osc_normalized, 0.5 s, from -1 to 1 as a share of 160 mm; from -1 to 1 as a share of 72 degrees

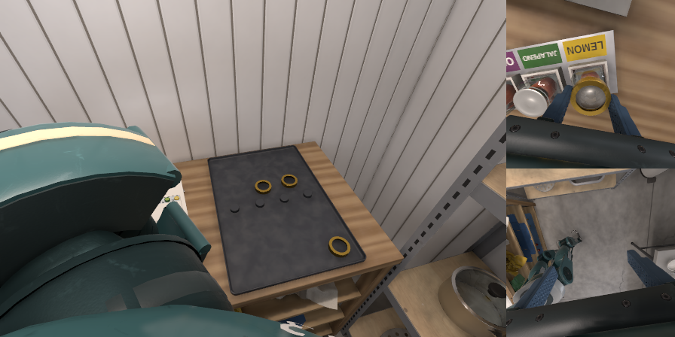R 113 -427 437, 0 0 -100, -34 -94 0, 110. L -65 770 98, 0 0 -100, -90 45 0, 56. Base. Head 50 42. Camera 83 64 633, 48 57 -67, 77 -64 0

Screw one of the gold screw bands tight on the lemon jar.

[0.000, 0.000, 0.000, 0.000, 0.000, 0.000, -1.00, 0.000, -0.001, -0.031, 0.000, 0.000, -0.038, 0.16, 0.000, 0.000, 0.000, 0.000, 0.000]
